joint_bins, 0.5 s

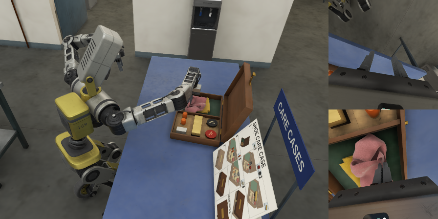R joints 104 23 -109 59 109 -85 -5, 574 -182 51, -1 1 -100, -61 79 1, 2. L joints 121 67 -93 121 110 -95 22, 364 245 163, 16 -11 -98, 57 82 0, 50. Torso joints 281. Base. Camera -337 -977 1037, 50 56 -66, 77 -64 3

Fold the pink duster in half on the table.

155 122 119 136 117 117 138 0 128 128 128 128 128 128 128 116 128 128 128 128
